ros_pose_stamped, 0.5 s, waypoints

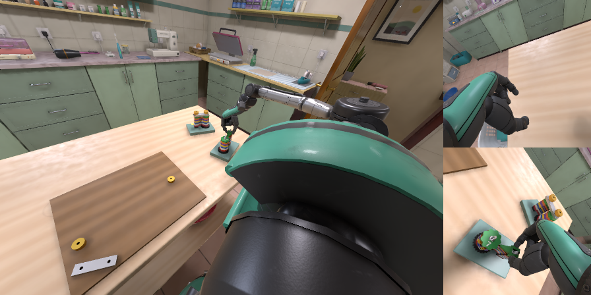R 323 -648 906, -17 -4 -98, 98 6 -18, 8, tips 15 31 124, 16 64 125, 6 44 67, -10 40 60, -21 40 54. L 549 303 1001, 0 -26 -97, -100 0 0, 31, tips 15 -15 124, 15 -79 125, 6 -44 74, -10 -40 66, -21 -39 60. Base. Head -61 36. Camera 102 -77 1296, 31 -71 -63, -87 -49 12
right_pose: {position: {x: 0.3226, y: -0.6477, z: 0.9056}, orientation: {x: -0.682, y: -0.726, z: 0.076, w: 0.049}}
right_gripper: {position: 0.0078}
right_thumb: {thumb_x: 0.0150, thumb_y: 0.0309, thumb_z: 0.1243}
right_index: {index_x: 0.0156, index_y: 0.0638, index_z: 0.1247}
right_middle: {middle_x: 0.0065, middle_y: 0.0436, middle_z: 0.0673}
right_ring: {ring_x: -0.0099, ring_y: 0.0401, ring_z: 0.0597}
right_little: {little_x: -0.0213, little_y: 0.0397, little_z: 0.0542}
left_pose: {position: {x: 0.5494, y: 0.3026, z: 1.0007}, orientation: {x: 0.702, y: -0.701, z: 0.092, w: 0.091}}
left_gripper: {position: 0.0309}
left_thumb: {thumb_x: 0.0147, thumb_y: -0.0152, thumb_z: 0.1241}
left_index: {index_x: 0.0153, index_y: -0.0785, index_z: 0.1250}
left_middle: {middle_x: 0.0063, middle_y: -0.0435, middle_z: 0.0743}
left_ring: {ring_x: -0.0096, ring_y: -0.0404, ring_z: 0.0655}
left_little: {little_x: -0.0212, little_y: -0.0393, little_z: 0.0595}
base: {forward: 0.0000, left: 0.0000, turn_left: 0.000}
head: {pan: -1.063, tilt: 0.624}

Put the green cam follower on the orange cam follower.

right_pose: {position: {x: 0.3221, y: -0.6502, z: 0.9090}, orientation: {x: -0.685, y: -0.723, z: -0.040, w: 0.080}}
right_gripper: {position: 0.0000}
right_thumb: {thumb_x: 0.0156, thumb_y: 0.0381, thumb_z: 0.1222}
right_index: {index_x: 0.0163, index_y: 0.0587, index_z: 0.1235}
right_middle: {middle_x: 0.0064, middle_y: 0.0441, middle_z: 0.0652}
right_ring: {ring_x: -0.0099, ring_y: 0.0416, ring_z: 0.0575}
right_little: {little_x: -0.0214, little_y: 0.0408, little_z: 0.0528}
left_pose: {position: {x: 0.5496, y: 0.3027, z: 1.0006}, orientation: {x: 0.702, y: -0.701, z: 0.092, w: 0.091}}
left_gripper: {position: 0.0312}
left_middle: {middle_x: 0.0063, middle_y: -0.0435, middle_z: 0.0744}
left_ring: {ring_x: -0.0096, ring_y: -0.0405, ring_z: 0.0656}
left_little: {little_x: -0.0212, little_y: -0.0395, little_z: 0.0593}
base: {forward: 0.0000, left: -0.0001, turn_left: 0.000}
head: {pan: -1.060, tilt: 0.623}
